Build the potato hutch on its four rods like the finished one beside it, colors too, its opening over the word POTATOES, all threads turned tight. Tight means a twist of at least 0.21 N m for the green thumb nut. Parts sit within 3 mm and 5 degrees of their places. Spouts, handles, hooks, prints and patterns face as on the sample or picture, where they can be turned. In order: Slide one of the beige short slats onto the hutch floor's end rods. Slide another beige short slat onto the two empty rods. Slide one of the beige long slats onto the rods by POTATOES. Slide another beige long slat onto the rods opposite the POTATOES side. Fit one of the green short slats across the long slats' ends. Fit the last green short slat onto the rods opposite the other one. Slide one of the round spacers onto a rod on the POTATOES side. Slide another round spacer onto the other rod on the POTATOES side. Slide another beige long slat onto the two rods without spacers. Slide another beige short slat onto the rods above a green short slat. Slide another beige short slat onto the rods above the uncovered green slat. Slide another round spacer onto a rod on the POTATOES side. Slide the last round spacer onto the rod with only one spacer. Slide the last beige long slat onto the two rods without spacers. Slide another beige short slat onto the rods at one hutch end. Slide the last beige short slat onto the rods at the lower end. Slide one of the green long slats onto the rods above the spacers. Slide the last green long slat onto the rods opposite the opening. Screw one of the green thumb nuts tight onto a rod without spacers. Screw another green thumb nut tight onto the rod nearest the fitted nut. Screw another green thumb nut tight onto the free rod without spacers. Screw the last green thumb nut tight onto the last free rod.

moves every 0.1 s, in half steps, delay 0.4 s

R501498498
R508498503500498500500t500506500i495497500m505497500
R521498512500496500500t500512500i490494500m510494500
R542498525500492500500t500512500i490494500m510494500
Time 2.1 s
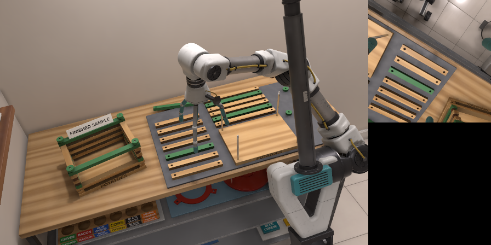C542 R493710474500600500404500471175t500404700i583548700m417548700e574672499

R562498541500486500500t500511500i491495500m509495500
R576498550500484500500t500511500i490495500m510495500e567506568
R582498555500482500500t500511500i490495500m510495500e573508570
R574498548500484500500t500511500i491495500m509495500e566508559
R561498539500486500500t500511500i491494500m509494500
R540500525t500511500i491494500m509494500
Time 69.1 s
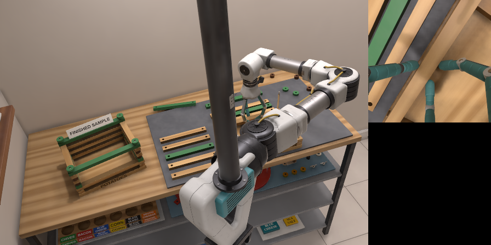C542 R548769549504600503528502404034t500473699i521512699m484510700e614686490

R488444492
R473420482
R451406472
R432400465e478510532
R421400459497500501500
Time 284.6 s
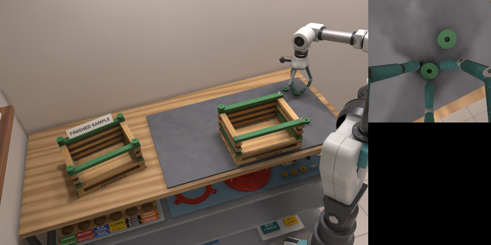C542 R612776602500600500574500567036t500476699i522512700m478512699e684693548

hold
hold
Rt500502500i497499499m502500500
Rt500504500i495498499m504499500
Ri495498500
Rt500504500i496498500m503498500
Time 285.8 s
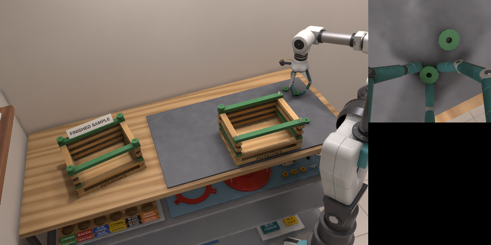C542 R612779601500600500574500567026t500481699i516510699m483510699e684693548

R499494497
R499478497
R498456495500498500500i486492495
R489430483500488500500
R475408468500478500500
R459400447500464500500
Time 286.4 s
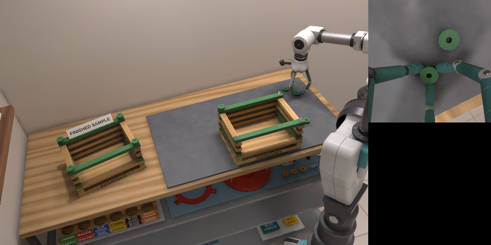C542 R612779601500600500574500567023t500482699i515509699m484510699e684693548

R446400432500452500500
R437402420500444500500e483482513
R434404417500440500500
R435404415498440499500
R435406415499440497500
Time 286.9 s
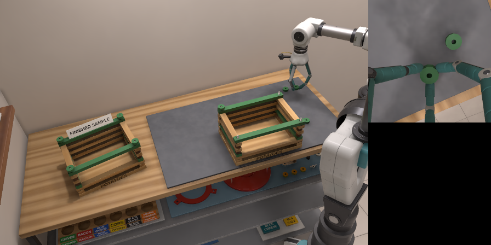C542 R609765597500600500567500575023t500482699i515509699m484510699e684692548

R433406415498440499500i485493495m515490494
R431412414500438500500
R428432409500436500500
R427456406500432500500
R425478406498432499500
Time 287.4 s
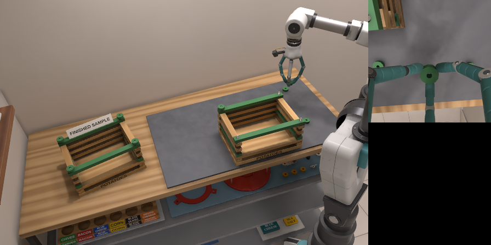C542 R596746581500600500530500595023t500482699i515509699m484510699e678688552

R423490405498430499500e433494523
R424496403498430499500e427490521
R424496403500430500500
R425498401500432500500
R424498403500432500500
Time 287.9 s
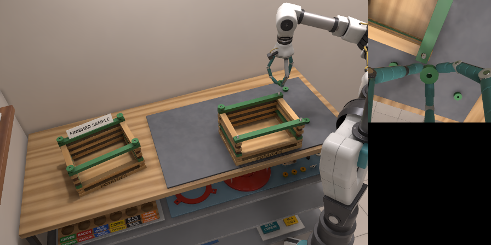C542 R581733563500600500483500599023t500482699i514509699m483510699e665685557

R424498403498432499500
R424498403497430501500
R424498403497430501500e401496503
R424498403499430502500e399494498
R424496403499432502500e396494493
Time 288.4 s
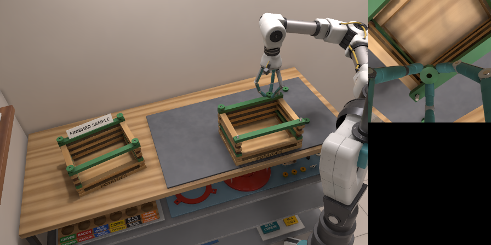C542 R565733543501600500438500578023t500482699i514509699m483510699e647683561

R424498403499432502500e395492486
R426498404500432500500e390494480
R426500404500432500500
R426500404500432500500
R427502408499434502500
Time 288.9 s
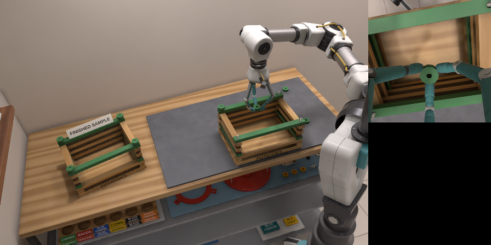C542 R548733523500600500407500538023t500482699i514509699m483510699e624682562

R440512424499446502500
R457522442499460502500
R478522467499476502500
R491512484
hold
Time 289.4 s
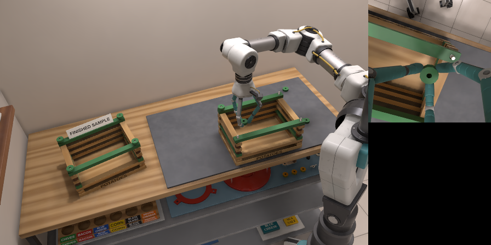C542 R533733504501600500401501489023t500482699i514509699m483510699e600681556

R501498498500500500500
hold
hold
R502504494502500501500
R503510492
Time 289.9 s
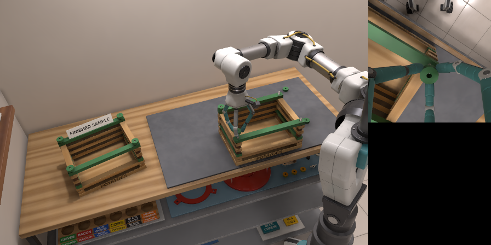C542 R527736497500600500404500471023t500482699i514509699m483510699e592683553

R503514492t500510497i486493495m516491494
R502514494502500501500
R501514496
R501512496
hold
hold
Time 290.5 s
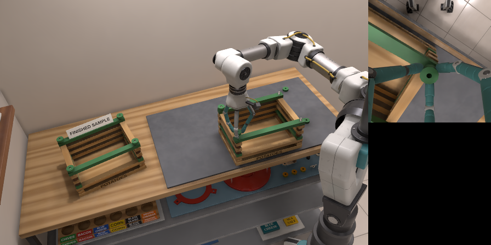C542 R527738496500600500404500471023t500482699i514509699m483510699e592683553

hold
hold
R498502499t500515495i479489492m523487490
R497504501498508499500t500518494i476487490m526485488
R497504501498546499500
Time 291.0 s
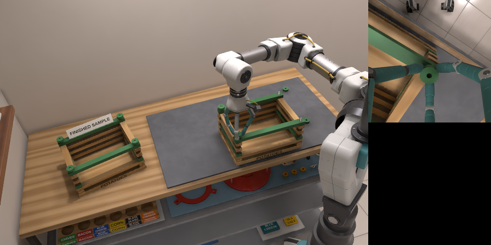C542 R528740496500600501404500471023t500483699i514509699m483510699e592685553

R498500499498590499500i475488490
R498500499500622500500i474490490m524484489e506490502
R498500499501636498500
R500500500500640500500
R500500500500642500500i473491490
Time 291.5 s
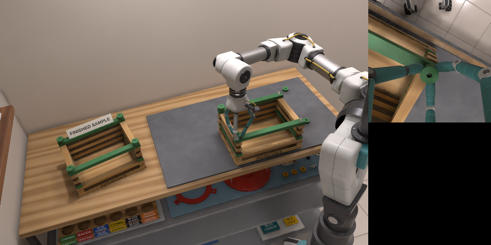C542 R527741496500600500401500484022t500483699i516507699m485511698e593685553

R501500498500642500500
R501500498500642500500m523483489
R501500498500642500500e509488503
R503500499500642500500
R503500499501642498500
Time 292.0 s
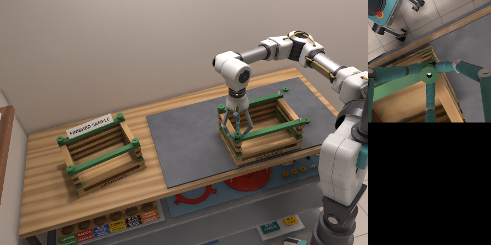C542 R527741496500600500431500573022t500483699i515507699m485510698e593683553

R503500497501642498500i473491490m523483489
R501500496501642498500
R501500496500642500500
R501500496500642500500e506484500
R504500495500642500500
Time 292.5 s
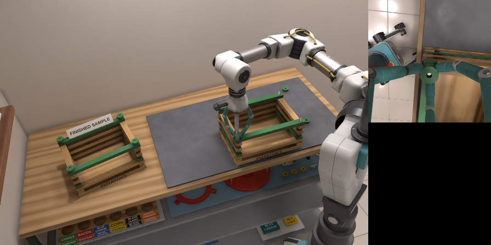C542 R527741497500600499526501596022t500483699i515508699m485510698e594681554

R502500494500642500500
R502500494500642500500
R502500494501642498500
R500500494501642498500
R500500494500642500500e506484500
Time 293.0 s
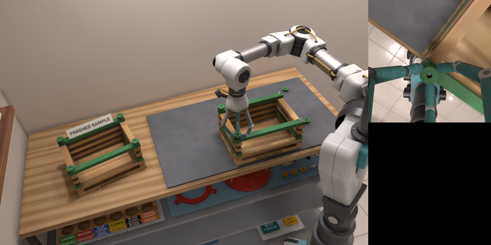C542 R527741497500600500596500528022t500483699i514508699m484510698e594678554

R500500494500640500500
R499500496500640500500
R498500495500642500500i473492490m524483489
R498500495500642500500
R498500495500642500500
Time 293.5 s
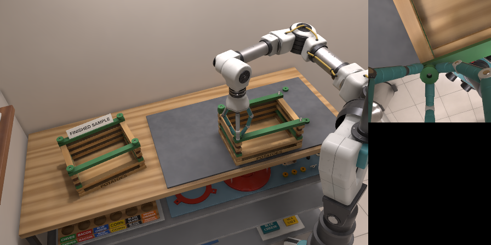C542 R527741497500600500574500432022t500483699i514508699m484510698e595675553

R497500497500642500500e504478499
R497500497500634500500
R497500497500596500500
R496500499500554500500
R496500499i474490490m525484489
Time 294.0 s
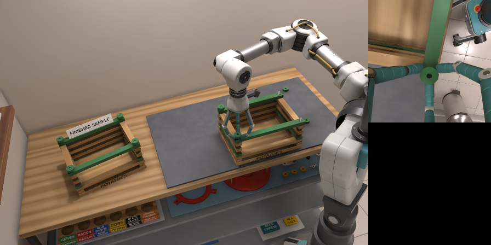C542 R528741497500600500481500402022t500483699i514509699m484509698e595672553

hold
hold
hold
R498498499502496501500t500509497i487495495m513492495
R498496499502494501500t500499500i499500500m500500501
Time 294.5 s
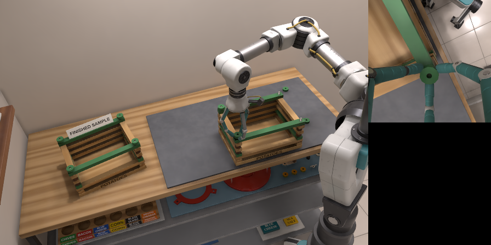C542 R528741496501600500434500425022t500483699i514509699m484509698e596668552

R496494499502492501500i501500500m499500500
R496494499500482500500t500498500i501501500m499500500
R499494497500446500500t500498500i501501500m498501500
R499496497500404500500t500498500i501501500
R501498498500374500500t500498500m498501500
R501498496500362500500t500499500m500500499
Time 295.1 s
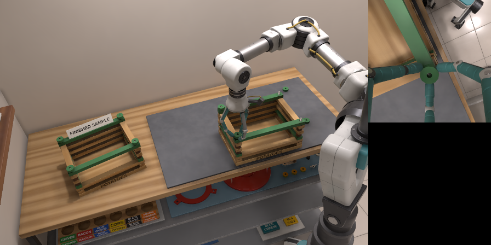C542 R527741496501600500436501423026t500481699i516510699m482510699e595668552

R501498496500360500500t500499500i502501500m499500500e502520505
R501498496500358500500i502501500
R499498496500358500500i502501500
R499500497500356500500t500499501i502500500m499501501
R499498497500356500500
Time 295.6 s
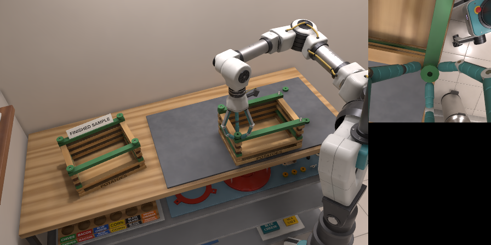C542 R527741497500600500504500400031t500478699i518511700m481511698e595671553

R501498498500358500500t500499500e501514503
R501498496500358500500t500499500
R501498496500358500500
R501498498500356500500
R501498498500356500500
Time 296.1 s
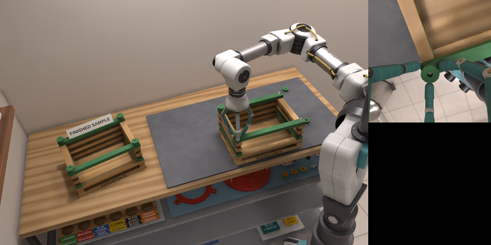C542 R527741497500600500588500452035t500477700i521512700m479512700e595675553

R499498497500358500500
R499498496500358500500
R499498496500358500500e503510503
R501498496500356500500
R501498496500356500500
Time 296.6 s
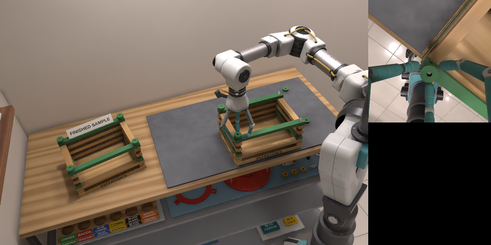C542 R527741497500600500586500550036t500476700i521512700m479512700e594678553

R501498498500358500500
R499498497500358500500
R499498497500358500500
R499498497500356500500
R501498496500356500500
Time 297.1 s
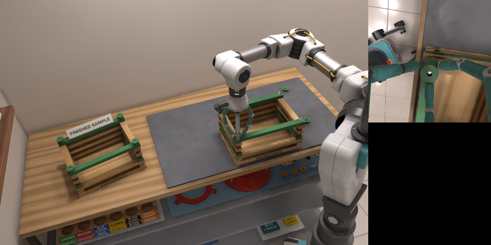C542 R527741497500600500501500600036t500476700i521512700m479512700e593681553

R501498496500356500500e502506501
R501498496500358500500
R499498496500358500500
R499498497500366500500
R499498497500402500500
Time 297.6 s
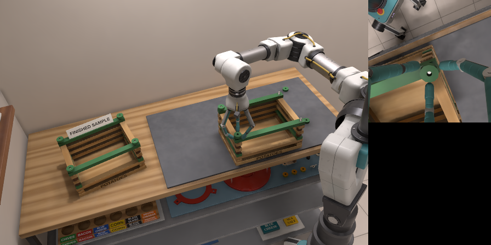C542 R527741497500600500415500553036t500476700i521512700m479512700e593684553

hold
hold
hold
hold
hold
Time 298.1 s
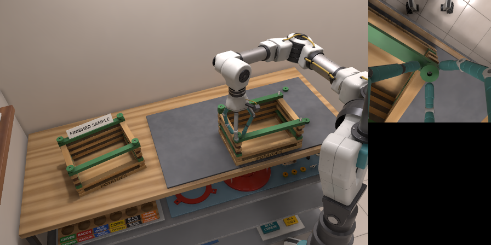C542 R527741497500600499406500466036t500476700i521512700m479512700e593685553

Rt500505500i495497500m505497500
R501498496502504501500
Rt500505500m505497500
R501498496500506500500t500505500i495497500m505497500
R501498498500506500500t500505499i494497498m507496498
R499498497500514500500t500512496i484491494m516491494
R499500497500550500500t500519492i475486488m525486488
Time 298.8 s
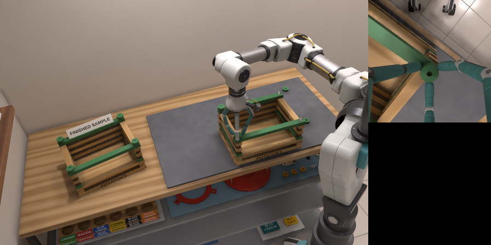C542 R527741497500600500407500463028t500479700i517510700m482510700e593685553

R499498496500592500500t500514495i481489492m519489492
R499498496500624500500m518490493e506490502
R499498496500638500500i481490493m517490493
R499498496500642500500
R499498496500644500500t500516495i479489492m520489492
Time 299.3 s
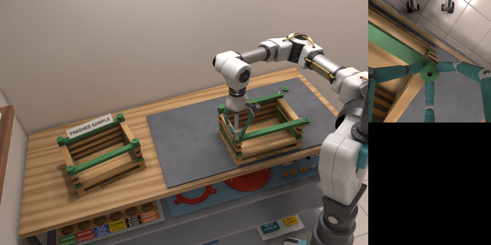C542 R527741497500600500404500473023t500482699i516509699m485509699e593685553

R499498497500644500500t500514496i482490493m518491493
R499498497500644500500t500514495i480489492m519490492
R499498497500644500500t500517494i478488491m522488491e509486503
R499498497500642500500t500519493i475486489m524487489
R499498497500642500500i474486489m526486489
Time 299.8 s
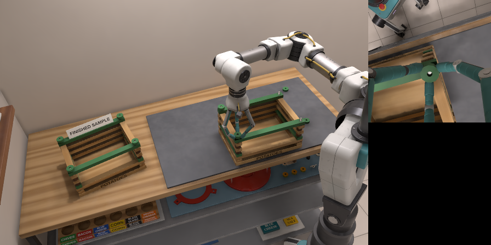C542 R527741497500600500422500563023t500482699i515509699m484508699e593683553

R499498497500644500500
R499498497500644500500
R499498497500644500500
R501498498500644500500
R501496498500644500500e508482501
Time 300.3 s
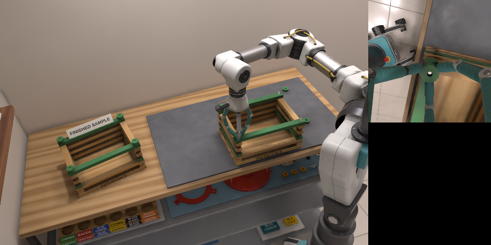C542 R527741496500600500513500599022t500483698i515509699m485508699e593681553

R501496498500644500500t500512497i482489493m518491493
R501498498500644500500
R501498498500642500500
R501498498501642498500t500513496i481490492
R501498498501644498500
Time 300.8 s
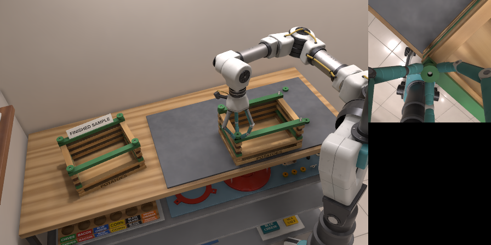C542 R527741496500600499592500539022t500483698i515509699m485509699e594679554

R501498498500644500500t500515495i478489491m521489492e505480498
R501498498502644501500t500513496i481490493m518491493
R501498498502644501500
R501498496500644500500t500514496i480489492m519490493
R501498498500642500500t500516494i477488490m522488491
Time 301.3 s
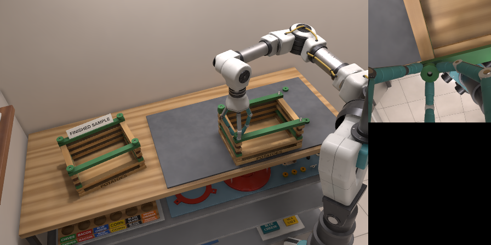C542 R527741496500600500581500441023t500482699i516509699m485509699e595676553

R501498496500642500500t500513496i480490492m518490493
R501498496500636500500e506480500
R501496496500598500500
R501498496500554500500
hold
